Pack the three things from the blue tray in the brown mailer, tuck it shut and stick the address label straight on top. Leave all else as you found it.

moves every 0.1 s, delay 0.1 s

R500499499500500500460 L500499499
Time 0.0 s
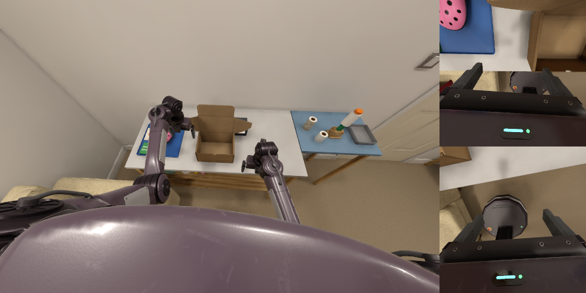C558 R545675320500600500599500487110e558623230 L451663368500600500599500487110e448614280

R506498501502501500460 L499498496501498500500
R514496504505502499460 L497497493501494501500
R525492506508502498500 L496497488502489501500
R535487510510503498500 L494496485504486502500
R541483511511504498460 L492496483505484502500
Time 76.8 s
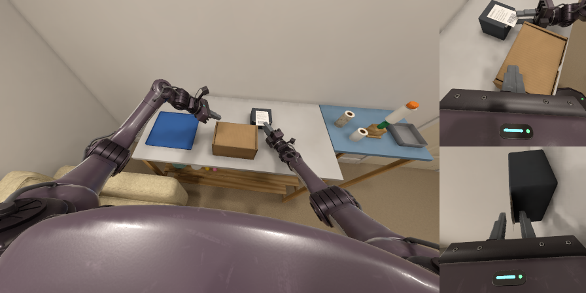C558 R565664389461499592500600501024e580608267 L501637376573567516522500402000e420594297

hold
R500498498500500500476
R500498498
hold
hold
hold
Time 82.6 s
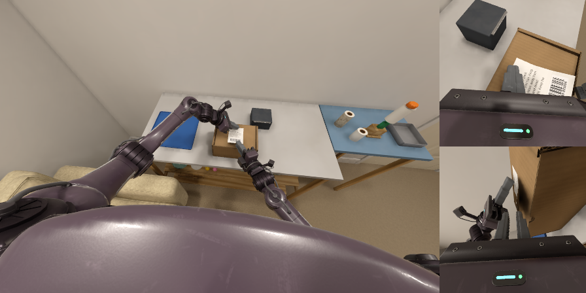C558 R522646344462516591497598482012e585617218 L525652374573566517521501402000e435598299

R537493487500500500513e529482488 L499503499
R546493491e531479489 L499498499
R548493491500500500511e530478489 L499493495
R548492490e529476489 L497492480
R547491489501500500506e527474490 L495496467
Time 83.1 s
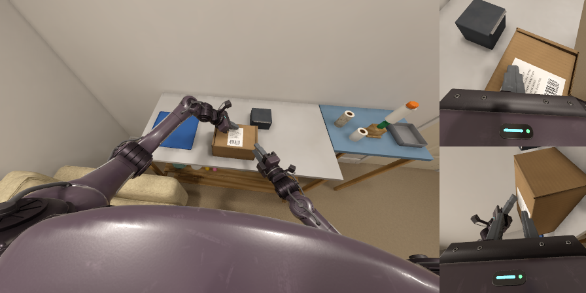C558 R544642337462517591497598481031e599607209 L524651372573567516522500402000e434598298

R545492489 L495504474
R542493491500500500503 L498510490
R534495494 L500509499
R523497497
R511499498
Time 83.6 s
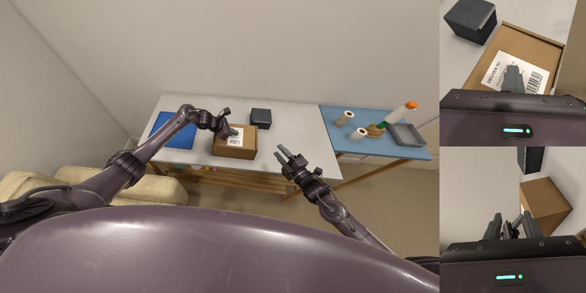C558 R566639333462516591497598481040e611593204 L524653364573566516521501402000e429603293

L497503499
R499499499 L497498498
L498493496
L497492481
L495497467
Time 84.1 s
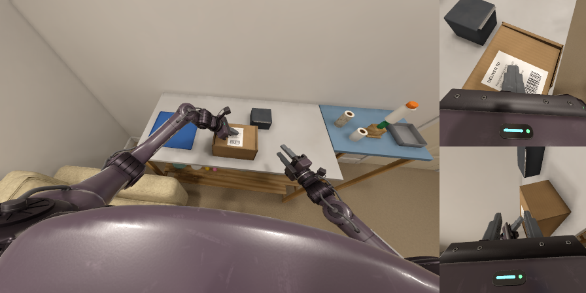C558 R568639332462516591497598481040e612592203 L523651363573567516522500402000e428603292

L495505474
L498510490
L500509499
hold
hold
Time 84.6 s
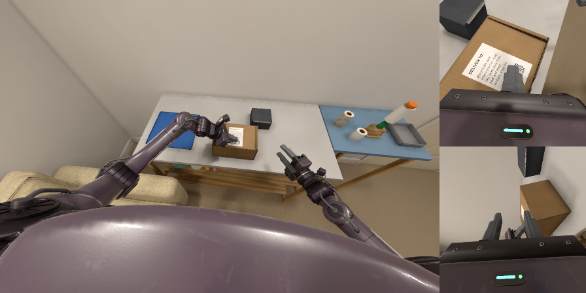C558 R568639332462516591497598481040e612592204 L522653355573566517522501402000e424607286

L498503499
L498496499
L497486499499501501508
L490474501
L480470502500500500516
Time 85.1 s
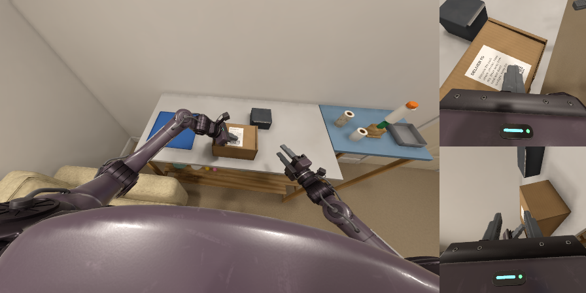C558 R568639332462516591497598481040e612592203 L522649354573567515521500402000e423606286

L469473502
L461478504500500500527
L457481505
L458481505500500500509
L460482504
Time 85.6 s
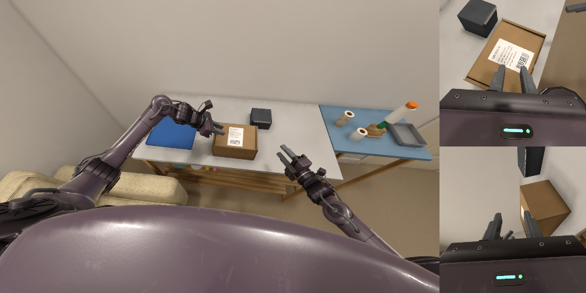C558 R568639332462516591497598481040e612592203 L503636357572567516521500402034e412601286

L464484503500501499504
L472488502
L481491502500500500500
L491495501
hold
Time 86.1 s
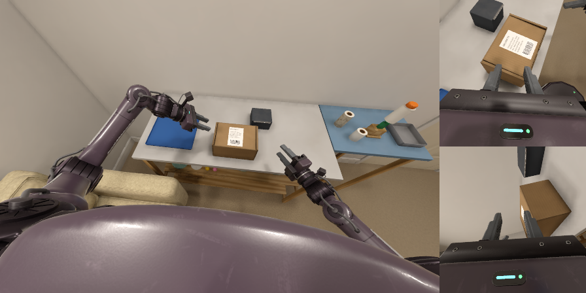C558 R568639332462516591497598481040e613592203 L488629359573567516521500402040e403595284

hold
hold
hold
hold
L499499499
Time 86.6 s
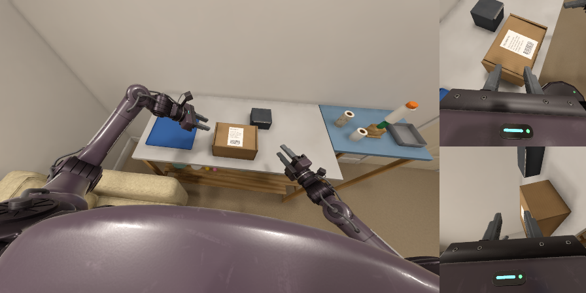C558 R568639332462516591497598481040e612592203 L488629359573567516521500402040e403595284

hold
L499500499
hold
hold
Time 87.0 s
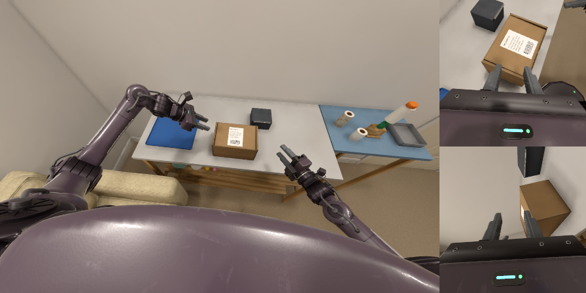C558 R568639332462516591497598481040e612592203 L487630359573567516521500402040e403595284

hold
hold
hold
hold
hold
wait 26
done
